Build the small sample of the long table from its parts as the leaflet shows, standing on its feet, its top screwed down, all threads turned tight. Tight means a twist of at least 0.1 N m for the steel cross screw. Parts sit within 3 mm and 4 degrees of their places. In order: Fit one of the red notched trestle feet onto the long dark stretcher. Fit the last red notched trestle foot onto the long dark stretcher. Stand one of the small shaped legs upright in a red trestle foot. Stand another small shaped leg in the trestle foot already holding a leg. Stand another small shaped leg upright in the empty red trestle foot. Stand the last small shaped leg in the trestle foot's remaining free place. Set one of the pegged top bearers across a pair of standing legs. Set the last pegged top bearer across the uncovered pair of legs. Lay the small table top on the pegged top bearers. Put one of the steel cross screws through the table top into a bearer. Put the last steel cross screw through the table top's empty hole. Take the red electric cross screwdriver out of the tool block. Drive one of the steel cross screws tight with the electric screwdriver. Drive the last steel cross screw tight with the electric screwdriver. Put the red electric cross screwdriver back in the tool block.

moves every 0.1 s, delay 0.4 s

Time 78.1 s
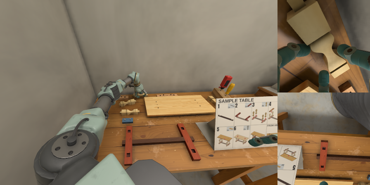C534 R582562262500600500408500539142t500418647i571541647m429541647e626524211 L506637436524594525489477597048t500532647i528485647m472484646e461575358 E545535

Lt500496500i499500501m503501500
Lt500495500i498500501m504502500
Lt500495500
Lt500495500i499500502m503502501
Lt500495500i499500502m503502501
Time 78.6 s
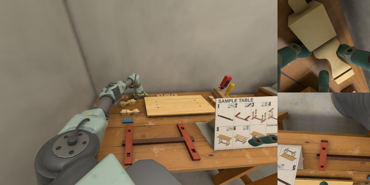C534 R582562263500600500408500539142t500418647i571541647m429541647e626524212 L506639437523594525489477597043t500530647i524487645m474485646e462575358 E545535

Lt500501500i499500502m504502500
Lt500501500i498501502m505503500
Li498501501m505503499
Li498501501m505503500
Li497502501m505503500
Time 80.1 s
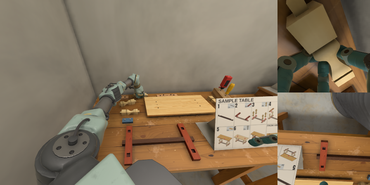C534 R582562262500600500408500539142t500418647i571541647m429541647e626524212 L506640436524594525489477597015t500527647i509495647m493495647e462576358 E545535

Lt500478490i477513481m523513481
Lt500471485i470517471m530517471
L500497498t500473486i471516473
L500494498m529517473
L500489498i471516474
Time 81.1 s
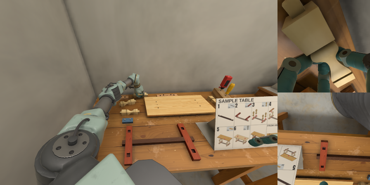C534 R582562262500600500408500539142t500418647i571541647m429541647e626524211 L506636436524594525489477597007t500524646i505497646m495497646e461575358 E545535

L500476498
L500486498
hold
hold
L500497498
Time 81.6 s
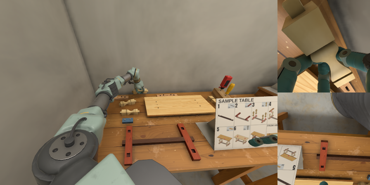C534 R582562262500600500408500539142t500418647i571541647m429541647e626524211 L506625436524594525489476597007t500524646i505497646m495497646e458568359 E545535

L500497498
hold
L500497497499499499500
L501497494497497499500
L503494488492492497500
L505491480484484494500
L506488474478477491500
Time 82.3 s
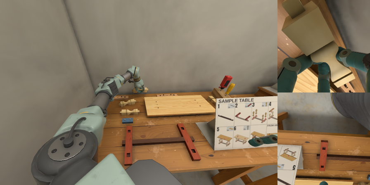C534 R582562262500600500408500539142t500418647i571541647m429541647e626524211 L506623436524594525489477597007t500524646i505497646m495497646e458568359 E545535

L507486469474473489500
L508485468473472489500
L507485467472472489500
L507486467471472491500
L507486467470473493500
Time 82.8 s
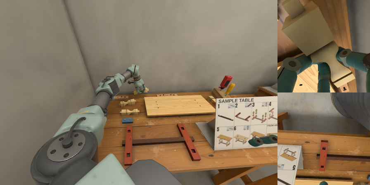C534 R582562262500600500408500539142t500418647i571541647m429541647e626524211 L508621429528595511467499594007t500524646i505497646m495497646e459566359 E545535

L508486467469473495500
L508486467469474496500
L508487469470475497500
L506488471472478497500
L505490476477482498500
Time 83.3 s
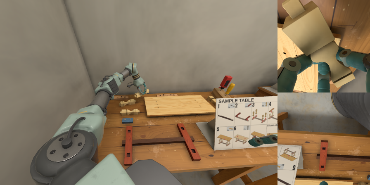C534 R582562262500600500408500539142t500418647i571541647m429541647e626524211 L512615416540590486436539567007t500524646i505497646m495497646e459565360 E545535

L503492481483487499500
L502494487489491499500
hold
hold
L500498497
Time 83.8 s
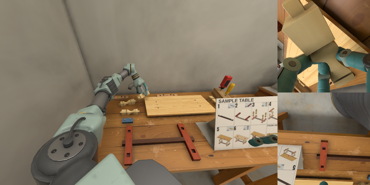C534 R582562262500600500408500539142t500418647i571541647m429541647e626524211 L515611405551580468423559526007t500524646i505497646m495497646e456567359 E545535

hold
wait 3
L500499497
hold
hold
hold
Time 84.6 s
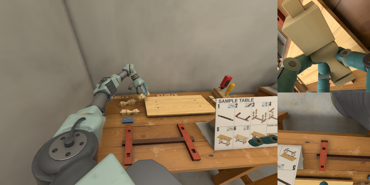C534 R582562262500600500408500539142t500418647i571541647m429541647e626524211 L515611404552579467423560521007t500524646i505497646m495497646e455567359 E545535

hold
B501496506
B502489518
B504480532
B506472544
B507466555
B509461564
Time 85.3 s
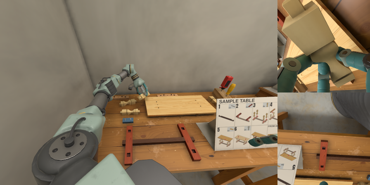C534 R582562262500600500408500539142t500418647i571541647m429541647e627524211 L515611404552578466423560521007t500524646i505497646m495497646e456568358 E545535

B510457570
B511454574
B512454576
B512454576
B511456573
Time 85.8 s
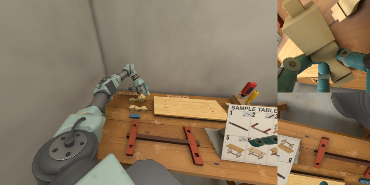C534 R583562262500600500408500539142t500418647i571541647m429541647e626524211 L515611404552579467423560522007t500524646i505497646m495497646e456568359 E545535

B509459567
B508464559
B507470549
B505477538
B503484525
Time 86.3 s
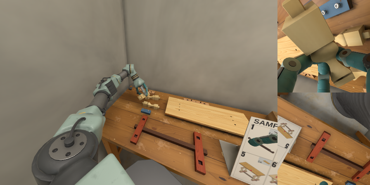C534 R582562263500600500408500539142t500418647i571541647m429541647e625524212 L515611404552579467423560522007t500524646i505497646m495497646e455568359 E545535

B501492512
hold
hold
hold
hold
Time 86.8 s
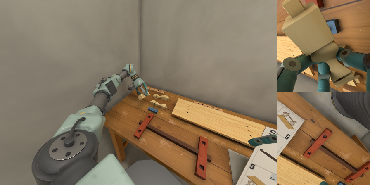C534 R582562262500600500408500539142t500418647i571541647m429541647e625524212 L514611404552579467423560522007t500524646i505497646m495497646e454568359 E545535

hold
hold
hold
hold
L500498496498499500500
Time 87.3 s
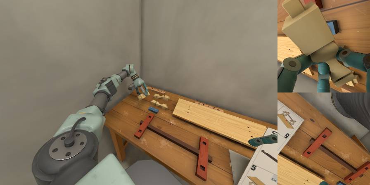C534 R582562262500600500408500539142t500418647i571541647m429541647e626524211 L515611404552579467423560521007t500524646i505497646m495497646e455568359 E545535

L501498493494497501500
L503498487488493502500
L504497481482489502500
L505498475476485503500
R500499498 L506497470471482503500
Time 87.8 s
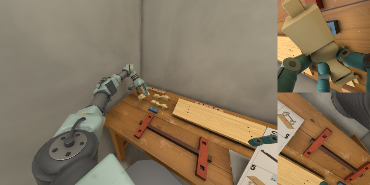C534 R582562262500600500408500539142t500418647i571541647m429541647e626524211 L515611403552578465422561518007t500524646i505497646m495497646e456568359 E545535

L506498467467481504500
L507498466465481505500
L507498466465482506500
L507498467464483506500
L506498467464484507500
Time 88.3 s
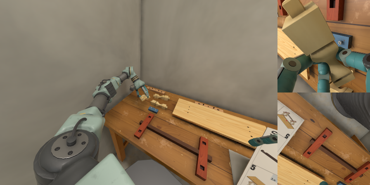C534 R582562262500600500408500539142t500418647i571541647m429541647e626524211 L517610394558567453420558484007t500524646i505497646m495497646e453572358 E545535

L506498466463486508500
L506498466463487508500
L507499467464487508500
L505507472469489507500
L504516478476492505500
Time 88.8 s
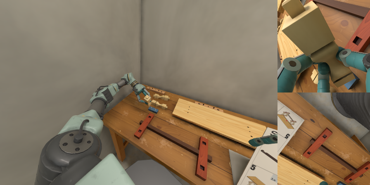C534 R582562262500600500408500539142t500418647i571541647m429541647e626524211 L520610381566545439425531442007t500524646i505497646m495497646e448581355 E545535

L502522486485495503500
L502522492
L501515496
hold
hold
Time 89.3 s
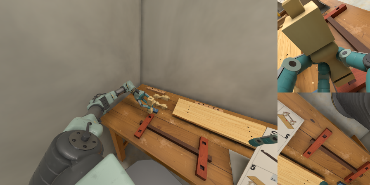C534 R582562262500600500408500539142t500418647i571541647m429541647e626524211 L523613371571526435433498426007t500524646i505497646m495497646e443591350 E545535

hold
hold
L500501498
L501502498501499500500
L501502498
hold
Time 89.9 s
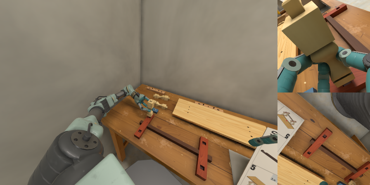C534 R582562262500600500408500539142t500418647i571541647m429541647e626524211 L523618371572524435434496425007t500524646i505497646m495497646e444593349 E545535

hold
hold
hold
hold
hold
L499498499
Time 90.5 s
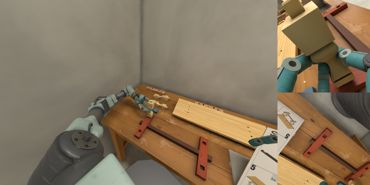C534 R582562262500600500408500539142t500418647i571541647m429541647e626524211 L523619371572525436434496425007t500524646i505497646m495497646e444594349 E545535

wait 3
L500499498
L501501498500500501500
L501502498
L501502498
L500502498
L500502498
L500503498
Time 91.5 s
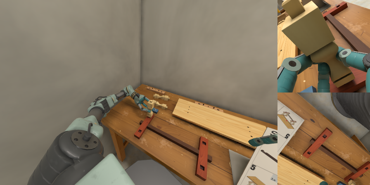C534 R582562262500600500408500539142t500418647i571541647m429541647e626524211 L523620371572525436434496425007t500524646i505497646m495497646e444594349 E545535

L500503498
L500503498
L500503498
L500502498
hold
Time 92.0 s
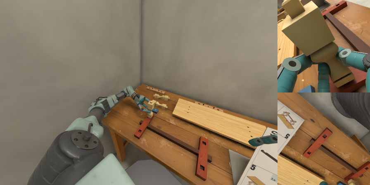C534 R582562262500600500408500539142t500418647i571541647m429541647e626524211 L523621371572525436434495425007t500524646i505497646m495497646e445594349 E545535

hold
hold
L499499498
L499500498
L499502498
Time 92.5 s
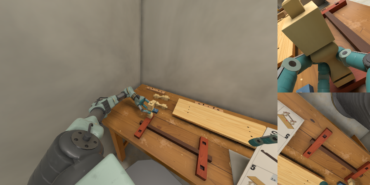C534 R582562262500600500408500539142t500418647i571541647m429541647e626524211 L523623371572525436434495425007t500524646i505497646m495497646e445595349 E545535

L500503498
L500503498
L500502498i472516474m529517474
Lt500482492i482510484m518511484
Lt500496498i504498497m496498497
Lt500507501i520488501m479488501
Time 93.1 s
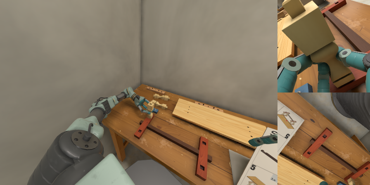C534 R582562262500600500408500539142t500418647i571541647m429541647e626524211 L523624371572525436434496425007t500524646i505497646m495497646e445595349 E545535

Lt500509501i522488502m477488502
Lt500509501i520490503m479490503
Lt500504501i509495501m486494501
Lt500501500i503499500m495498500
Lt500499500m500500499
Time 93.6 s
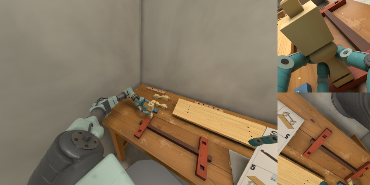C534 R582562262500600500408500539142t500418647i571541647m429541647e626524211 L523625371572525436434495425039t500530646i523486646m478486646e446595349 E545535

L498497500m502501500
L496497503
L491495507
L487494510
L483493513
L483492513
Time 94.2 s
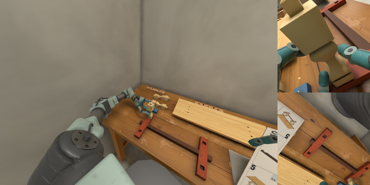C534 R582562262500600500408500539142t500418647i571541647m429541647e626524212 L523624372572525436434496425049t500532647i528484647m472484647e446595349 E545535

L485493511
L490494507
L494496503
hold
hold
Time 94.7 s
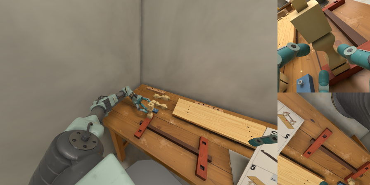C534 R582562262500600500408500539142t500418647i571541647m429541647e626524211 L517622377572525436434496425049t500532647i528484647m472484647e447591351 E545535

hold
L501498499503502500500
L502497501507504500500
L504495506517509499500
L507492510526515499500
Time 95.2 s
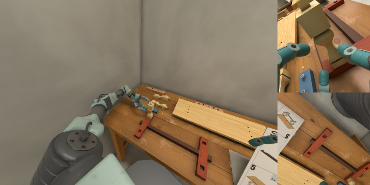C534 R582562262500600500408500539142t500418647i571541647m429541647e626524211 L515622378572525436434496425049t500532647i528484647m472484647e448590352 E545535

L509490512534519498500
L510489513537521498500
L509490513537522497500
L509490514535523497500
L509490514533526496500
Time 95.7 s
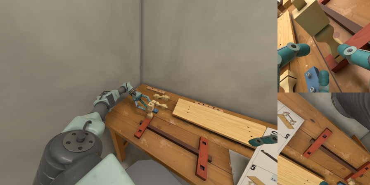C534 R582562262500600500408500539142t500418647i571541647m429541647e626524211 L517621381564540434425514436049t500532647i528484647m472484647e454584355 E545535

L510490514531528495500
L510491513529531495500
L510491513528533495500
L510491512526534495500
L510491512525534494500
